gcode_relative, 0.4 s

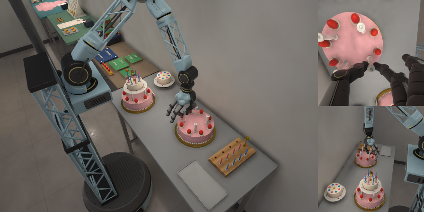R 535 -278 163, -7 1 -100, -98 17 8, 9, tips 0 -18 176, 30 94 176, 0 14 178, -30 95 176. Camera 21 -992 1075, 32 65 -69, 86 -50 -8

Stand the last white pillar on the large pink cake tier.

G91 G1 X0.0 Y0.1 Z-9.2 A0.0 B0.0 C0.0 S0.0
